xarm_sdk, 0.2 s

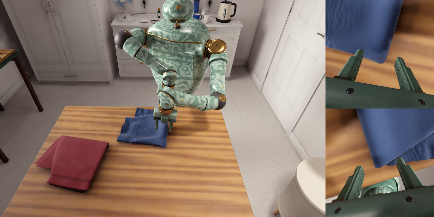R 367 55 99, 2 -7 -100, 32 -94 8, 60. L 545 119 98, 2 -9 -100, -33 94 -9, 58. Base. Camera 1237 433 866, -70 -32 -64, -42 91 0
right.set_servo_cartesian([367.0, 54.8, 98.9, 175.6, 0.1, 19.0])
right.set_gripper_position(461)
left.set_servo_cartesian([544.6, 118.6, 98.2, -174.9, -0.9, -160.7])
left.set_gripper_position(449)
base.move(0.0, 0.0, 0.0)

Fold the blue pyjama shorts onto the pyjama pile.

right.set_servo_cartesian([367.5, 56.2, 85.2, 175.3, 0.1, 19.2])
left.set_servo_cartesian([545.3, 120.9, 85.5, -174.9, -0.8, -160.3])
left.set_gripper_position(473)
